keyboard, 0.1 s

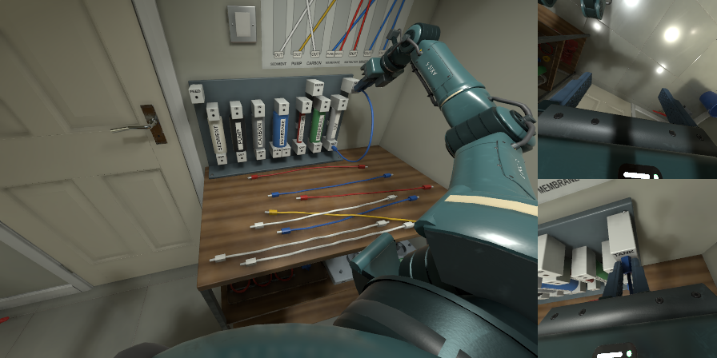R 331 137 714, -19 65 74, 97 2 24, 15. L -466 249 -72, 0 100 0, -83 0 -55, 110. Base. Head -34 38. Camera 459, 0 62 79, 100 0 0

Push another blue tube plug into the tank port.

R> x15
